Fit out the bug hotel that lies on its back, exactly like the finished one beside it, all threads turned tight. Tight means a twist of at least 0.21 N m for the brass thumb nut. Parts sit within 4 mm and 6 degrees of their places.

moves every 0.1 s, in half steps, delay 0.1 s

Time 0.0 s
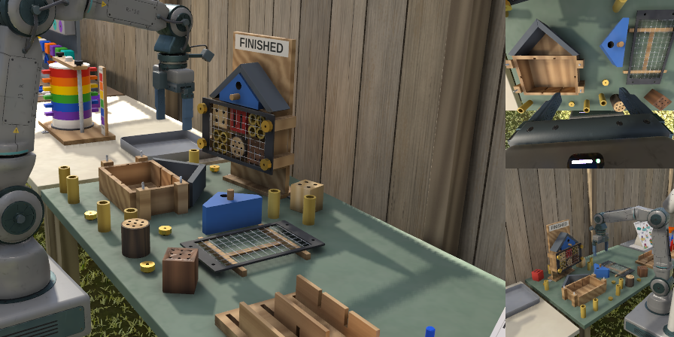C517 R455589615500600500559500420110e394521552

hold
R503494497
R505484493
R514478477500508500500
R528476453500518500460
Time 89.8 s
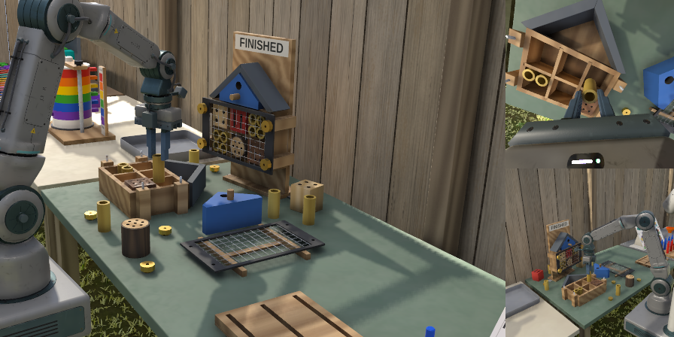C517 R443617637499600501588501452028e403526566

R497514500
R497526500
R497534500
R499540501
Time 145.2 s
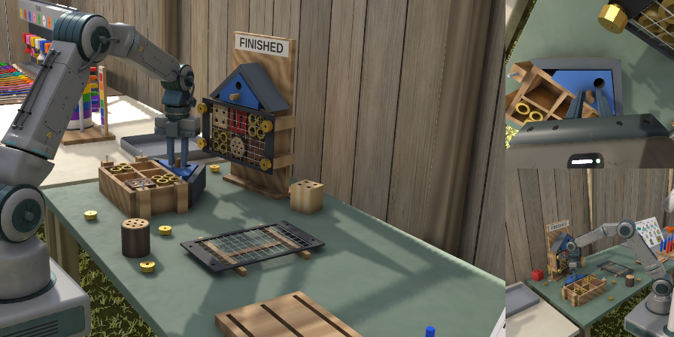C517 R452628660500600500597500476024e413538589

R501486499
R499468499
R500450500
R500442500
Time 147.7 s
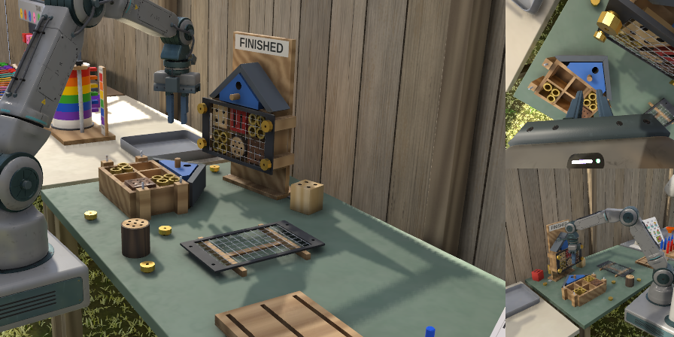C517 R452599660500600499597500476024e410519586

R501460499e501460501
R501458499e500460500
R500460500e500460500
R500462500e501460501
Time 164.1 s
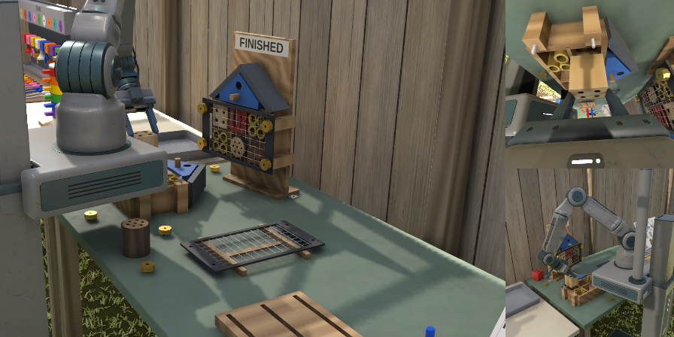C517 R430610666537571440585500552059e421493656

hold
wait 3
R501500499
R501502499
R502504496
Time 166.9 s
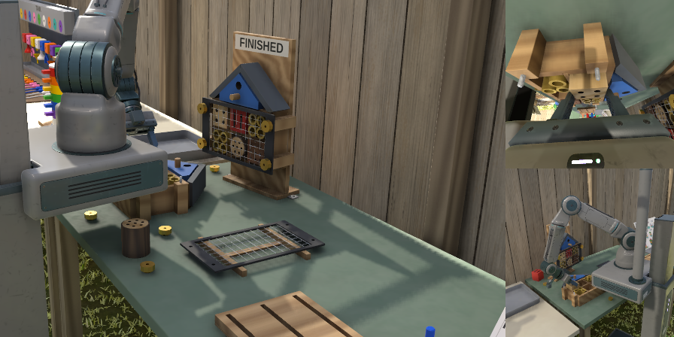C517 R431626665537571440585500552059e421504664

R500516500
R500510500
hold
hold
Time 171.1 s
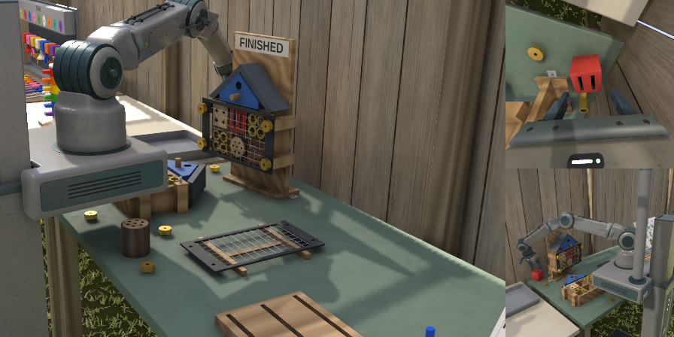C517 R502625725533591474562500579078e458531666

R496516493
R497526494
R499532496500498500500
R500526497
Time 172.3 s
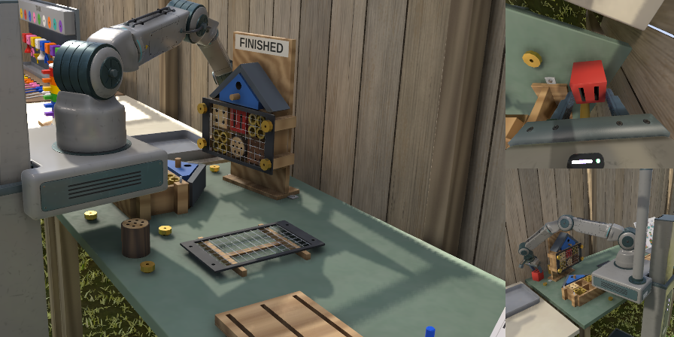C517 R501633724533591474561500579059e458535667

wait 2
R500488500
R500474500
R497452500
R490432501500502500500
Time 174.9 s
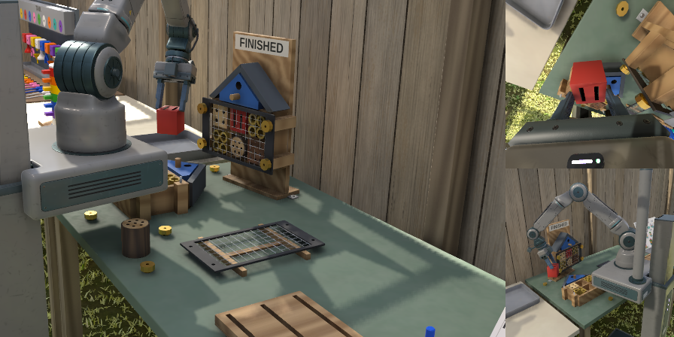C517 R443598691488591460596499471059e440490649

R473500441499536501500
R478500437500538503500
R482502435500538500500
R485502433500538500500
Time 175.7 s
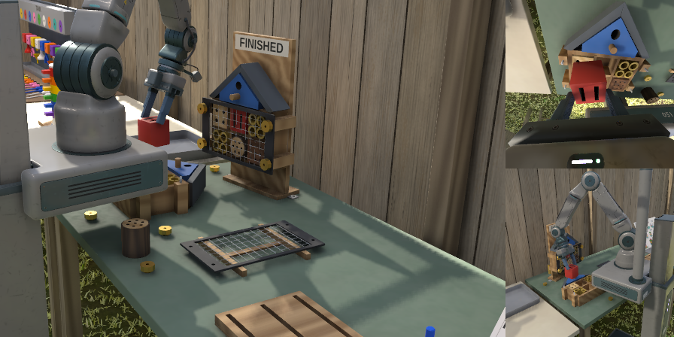C517 R435600663469591472566500425059e440476632

R513520437499526501500
R512528451499518501500
R509538471500508500500
R503542489
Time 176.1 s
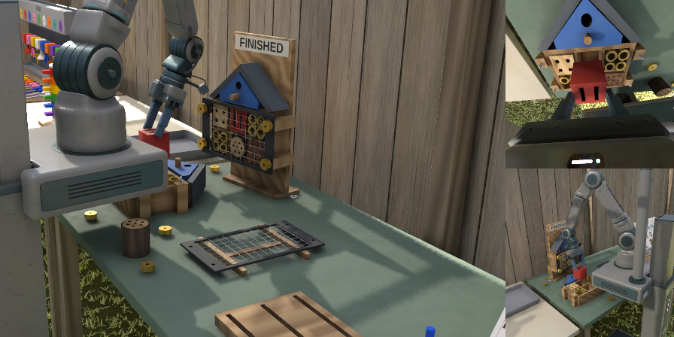C517 R437605651464590478552500415059e443474627

R501534499
R501522501
R500510500
hold
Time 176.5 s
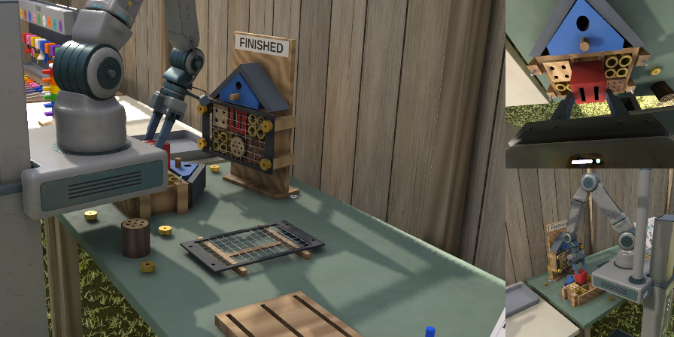C517 R437612650464591478552500415059e447478631

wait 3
R500502500
R500504500
R500506500
R500506500
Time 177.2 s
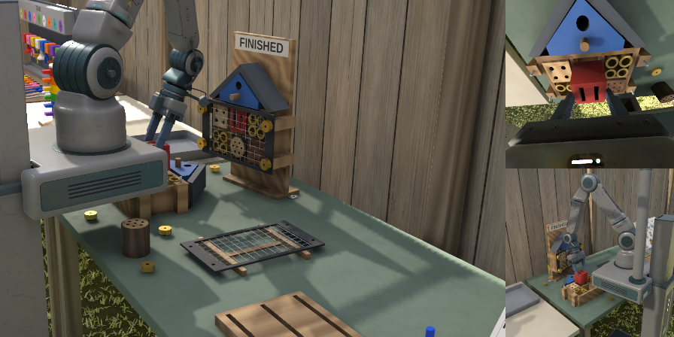C517 R437613650464591478552500415059e447478632

R500506500
R500508500
R500508500
R500508500
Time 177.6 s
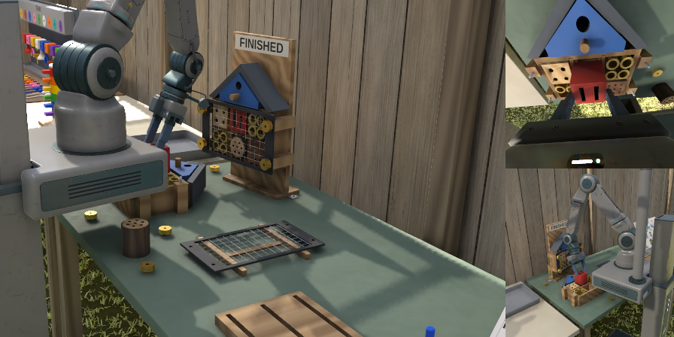C517 R437614650464591478552500415059e448479633

R500510500
R500510500
R500508500
hold
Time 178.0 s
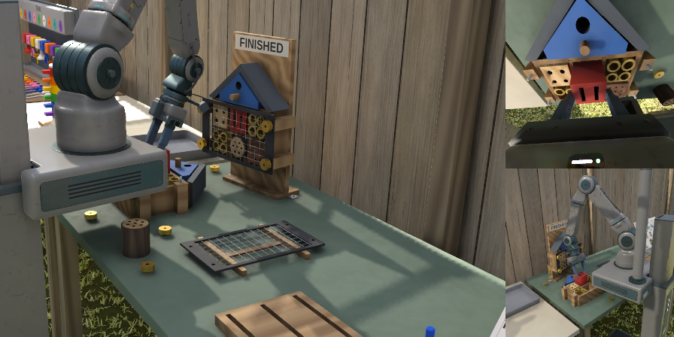C517 R437616650464591478552500415059e449481635

hold
hold
R500506500
R500514500
R500528500
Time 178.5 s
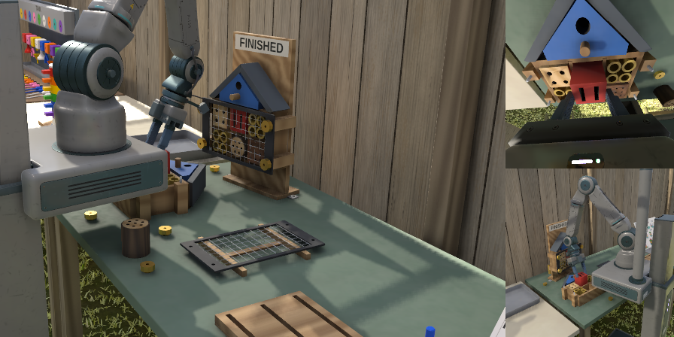C517 R437617650464591478552500415059e449481635

R500538500
R500538500
R500532500
R500522500
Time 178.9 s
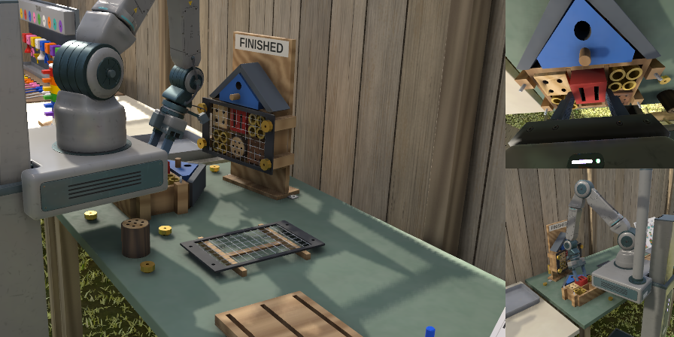C517 R437625650464591478552500415059e453487640

R500514500
hold
hold
hold
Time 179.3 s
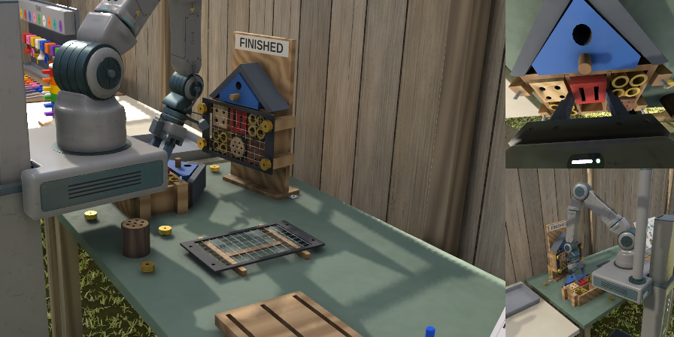C517 R437628650464591478552500415059e455490642

R501500499500500500510
R500500500500500500504
R500500500
hold
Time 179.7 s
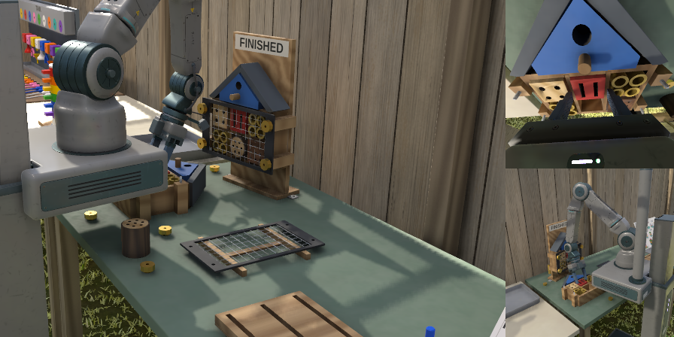C517 R437628650464591478552500415063e455490642

R500494500
R500484500
R497474511500498500500
R491470532500494500500
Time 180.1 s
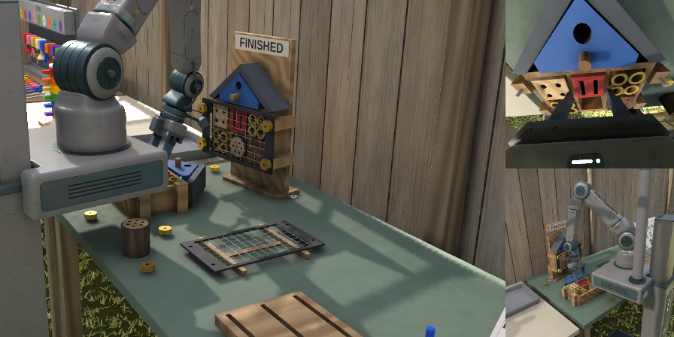C517 R437626651464591478552500415063e454488641

R489474559499488501485
R486478583497480503500
R489482599496472504500
R495486605497468506500
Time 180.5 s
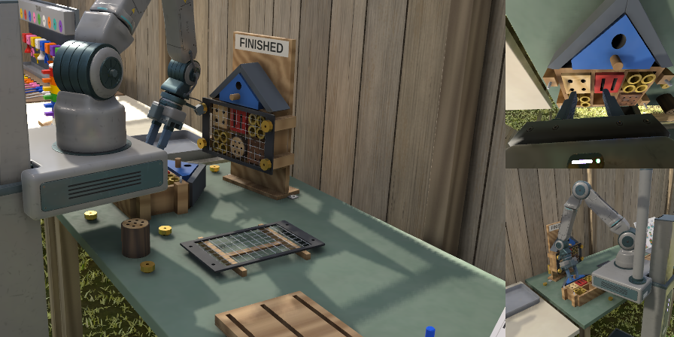C517 R435620665466590473562500421048e448487644

R503490602495464507500
R514492596494462505500
R522494588494462503500
R527496581494462503500
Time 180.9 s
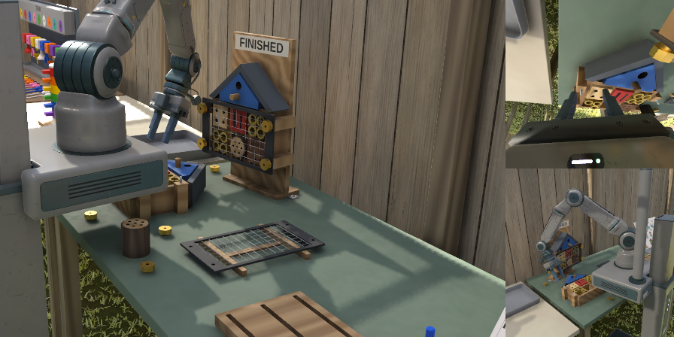C517 R436618686471587460581500441048e444497654

R532496571496462504500
R535498563494466503500
R534498550494470503500
R529500535496474501500
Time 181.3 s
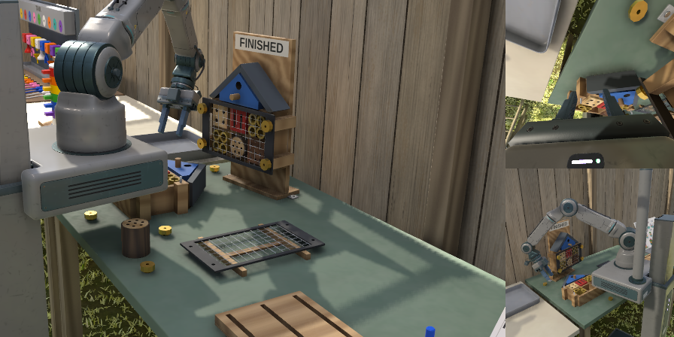C517 R443617701481585450593500464048e443510663

R524500524497482500500
R516498515499488501500
R510500508500494500500
hold
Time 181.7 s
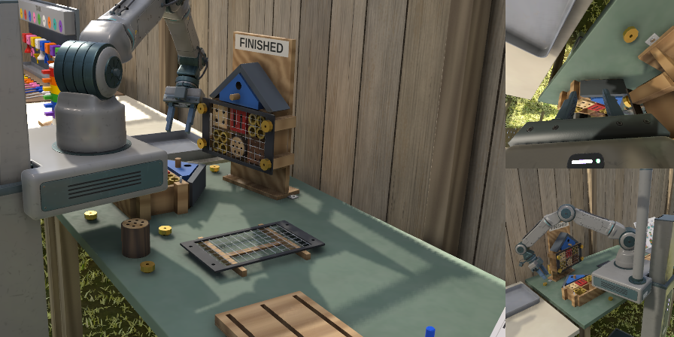C517 R448617706486583446597500476048e443517667

R500500500
R500500500500500500500
R500500500
hold
R500502497499500501500
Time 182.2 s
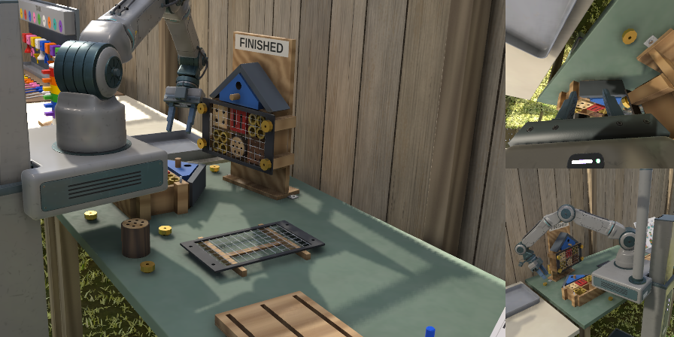C517 R448617706487583446597500476048e443517667

R502508493496500501500e490508507
R506512489493500501500e478512512
R505514488493500501500e468516515
R508514488493498501500e459520518
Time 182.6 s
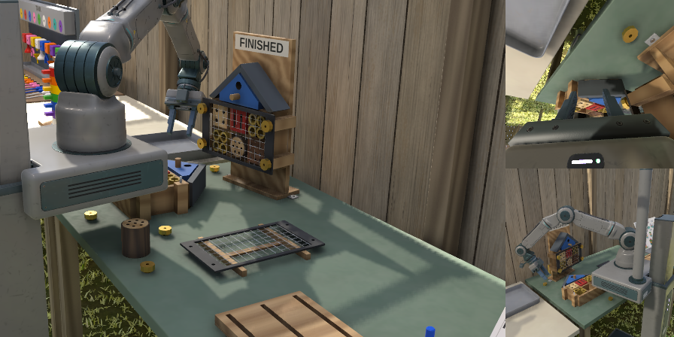C517 R449619704486581443597500476048e441519668

R509512492494498503500e452522519
R510506496496498501500e448524520
R510500502499496501500e444522516
R508494509501494499500e444520513
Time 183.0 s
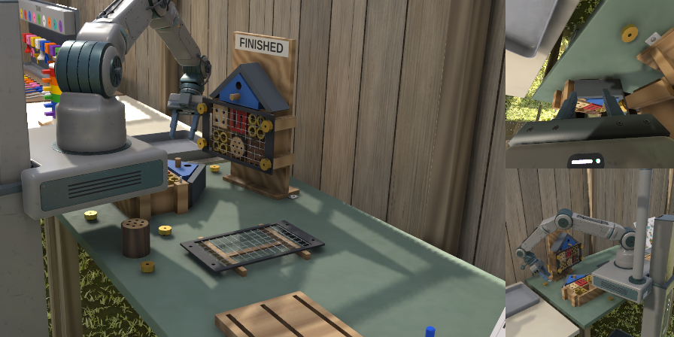C517 R451621703486579440597500478048e432523672

R506488516504494499500e446520511
R503486519506494497500e450518510
R500486521506492497500e457516506
R499486517506492500500e466512504
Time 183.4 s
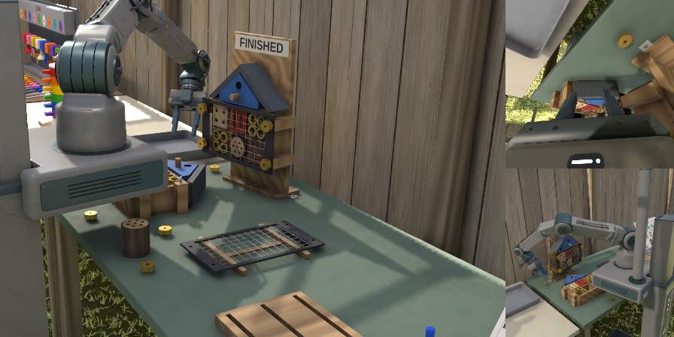C517 R452619706489581442598500482048e420528675

R499490511504496499500e476508503
R501494507e487504501
R500498503
hold
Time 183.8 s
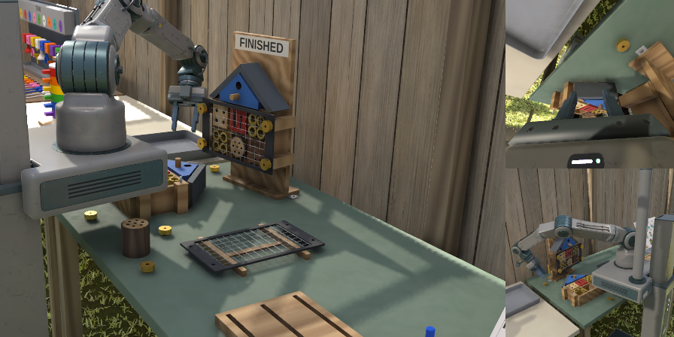C517 R452617709492582444599500485048e415529675

hold
R507500502500494500500
R515500508499490501500
R529500514497482503500
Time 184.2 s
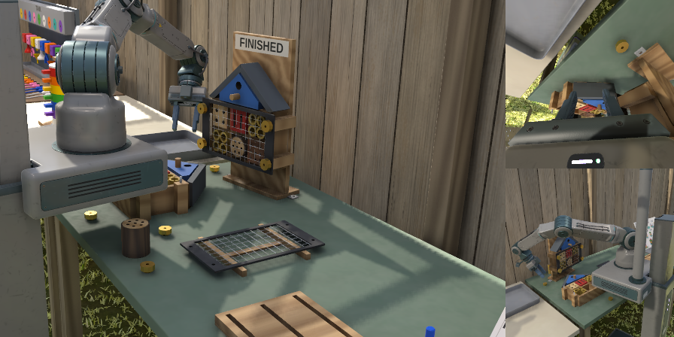C517 R453617709493582444599500487048e415530675

R542500519496476501500
R555500523494468500500
R567502520493464498500
R576502515493462498500
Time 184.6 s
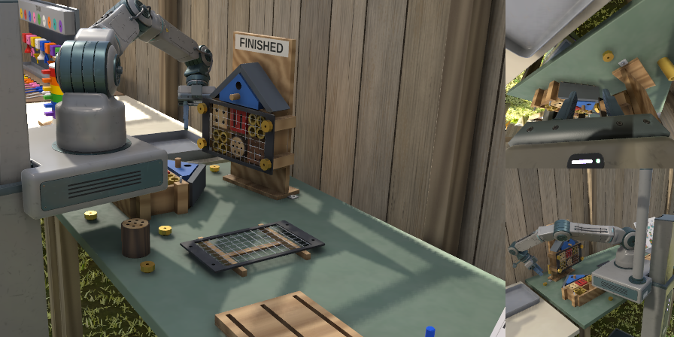C517 R463617714504580440600500507048e420536677

R580502511493462498500
R585500504493462498500
R589502497493462498500
R593504489493462495500
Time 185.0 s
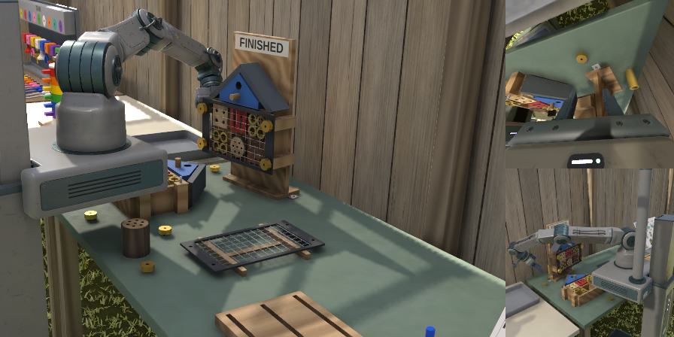C517 R480618715521577440594501534048e428544677

R597506482493464495500e507504499
R602506473493464495500
R604508466496464496500
R598510460496468496500
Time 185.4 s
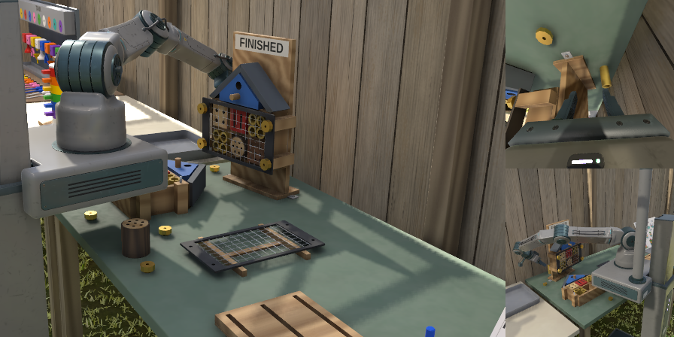C517 R501619711539573444581501558048e431545677

R587512459496474496500
R568516462497480497500
R550518469499488499500
R529518479501494499500
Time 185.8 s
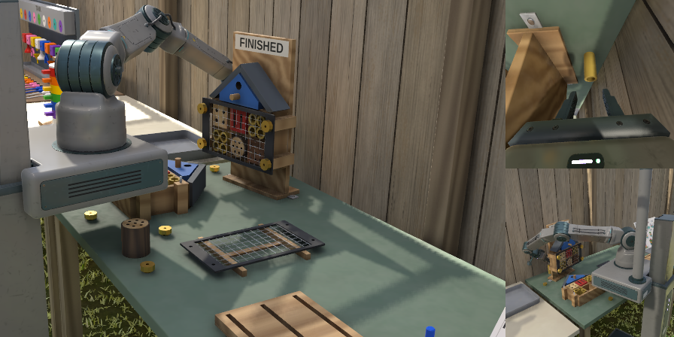C517 R518622702550571450570501572048e433541676

R515516489
R504508496
hold
hold
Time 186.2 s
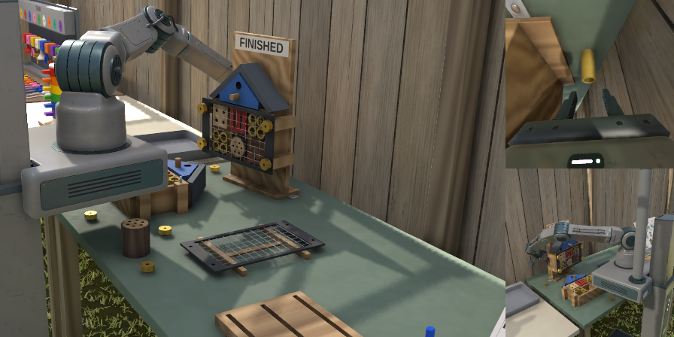C517 R521625700551571452569500573048e435542676

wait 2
R500508500499500499500
R500516500
R501526501
R503530500e506530503
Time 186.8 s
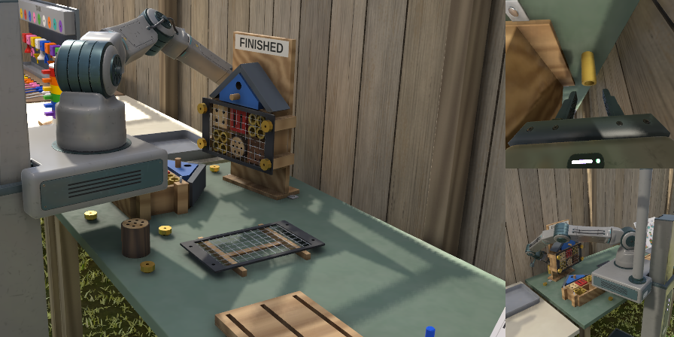C517 R521627700552570451569500573048e435544676

R501526499
R500516500
R500508500
hold
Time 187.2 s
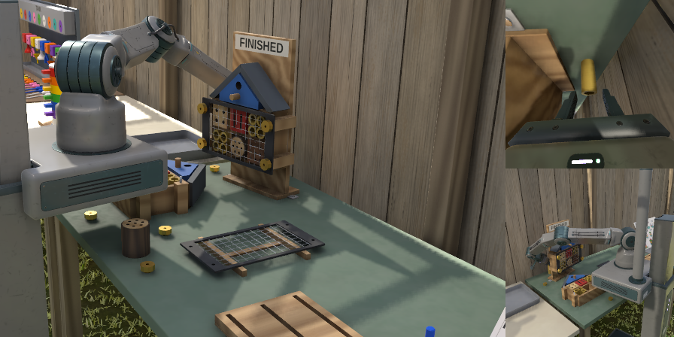C517 R522632700552570451569500573048e435548676

hold
R499500499500502500475
hold
R500500500500500500500
hold
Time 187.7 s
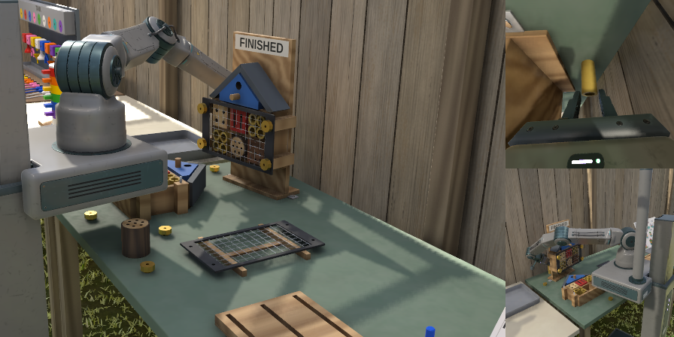C517 R522632700551570451569500572027e436549676

hold
R500500500500500500496
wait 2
R500488500
R500474500
R500452500
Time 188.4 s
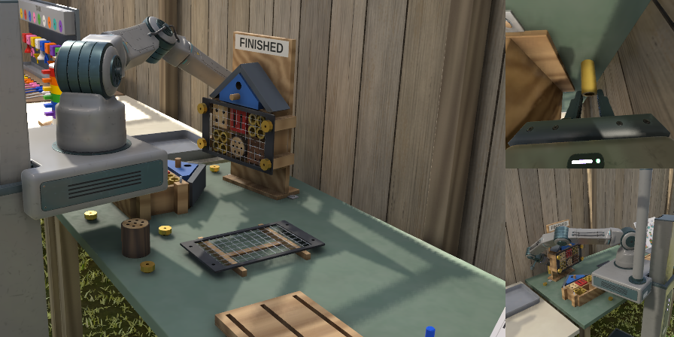C517 R522632700551570451569500572027e436548676

R499432499
R494410503
R485400508500502500500
R472398514500506500500e475448493
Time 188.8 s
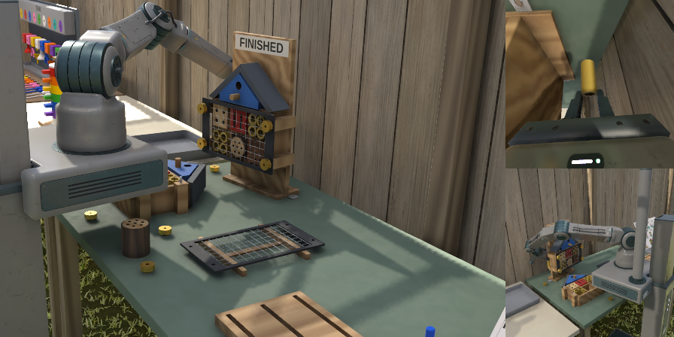C517 R521618701551571451569500572027e433538675

R458404519500508500500
R438416524499512499500
R425428522499516499500
R411442518500520500500
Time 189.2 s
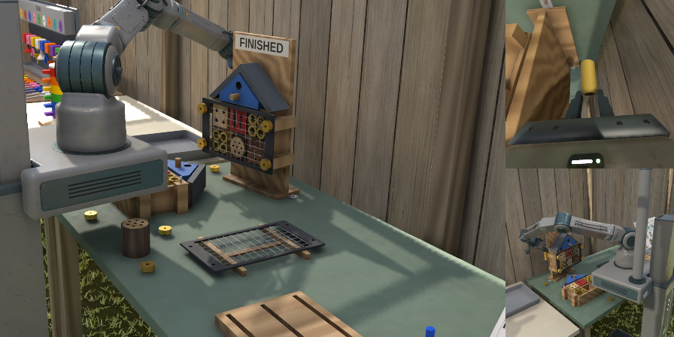C517 R512597705549571448573500568027e427527674

R403452512499524501500
R398460506499524501500
R394470499500526500500
R390478492500526500500e451482493
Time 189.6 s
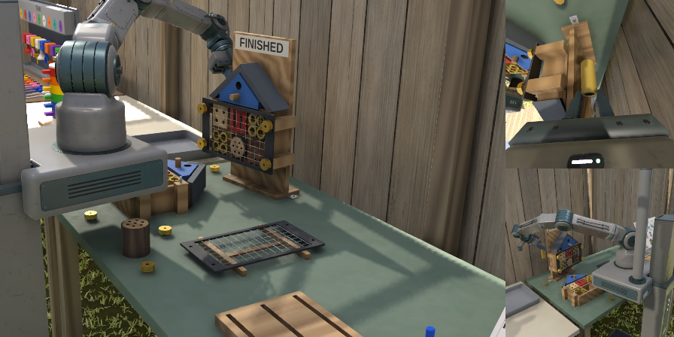C517 R492586708540570441583500556027e420522673

R390482486500528500500e448484490
R392486479500528500500e448478487
R392490470500528503500e447474483
R394494463500528503500
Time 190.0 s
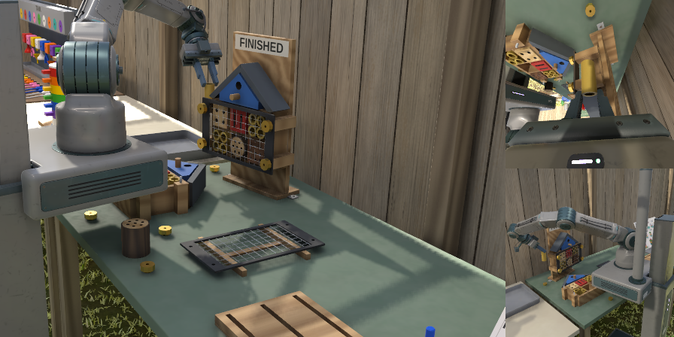C517 R468582705528570435592499539027e408518671

R396498459500528500500
R398500452500528500500
R401502447500528500500e445464469
R405506440500528500500e445466466
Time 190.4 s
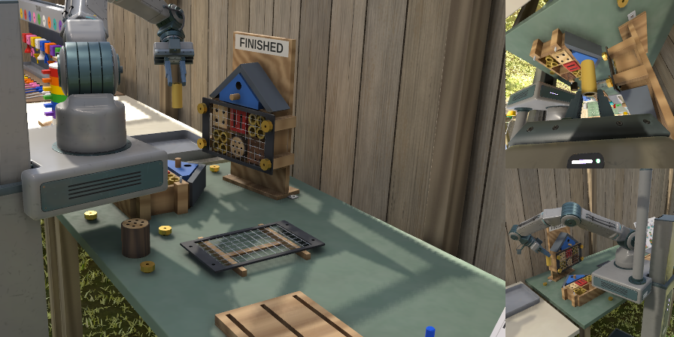C517 R446581697514570430598500520027e397510665

R410510436501528501500e450466462
R416512431500528503500e455464460
R422516425499526501500e460464458
R429524421500526500500e462466458
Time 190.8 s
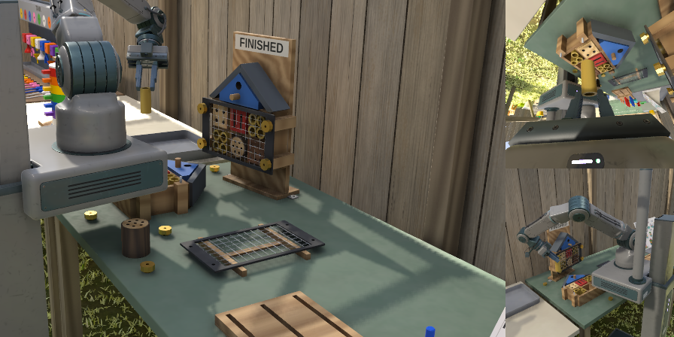C517 R426583683499571429600500499027e385503657

R435530419500524500500e465472459
R446542419500520500500e470482467
R459554424500516500500e477494480
R474566445501512501500e482514500
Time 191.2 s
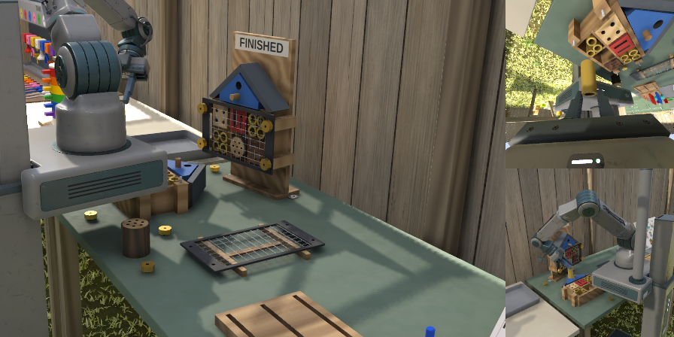C517 R412590665487570430598500482027e378497649

R488572465501506501500
R497568484500502500500
R499558496
R500540500
